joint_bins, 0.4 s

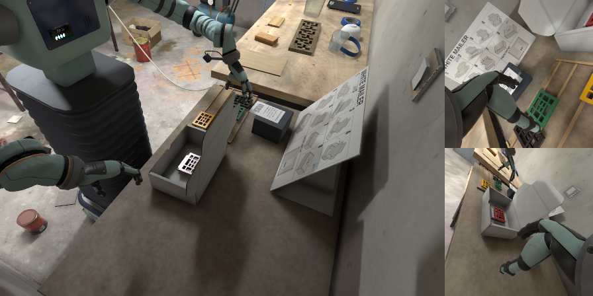R joints 22 47 -4 104 104 -91 -6, 468 -271 151, 8 12 -99, 56 82 14, 66, tips 13 0 104, 17 79 105, 3 79 105. L joints 31 52 -27 105 68 -82 50, 512 262 107, -1 0 -100, -97 23 1, 81, tips 12 10 103, 18 -88 105, 4 -89 105. Torso joints 324. Base. Camera 810 -451 665, -28 60 -75, 87 49 6

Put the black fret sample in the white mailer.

128 128 128 128 128 128 128 210 128 128 128 128 128 128 128 128 128 108 135 139 119 104 134 159 255 128 128 128 128 128 128 128 128 128 128 128 128 128
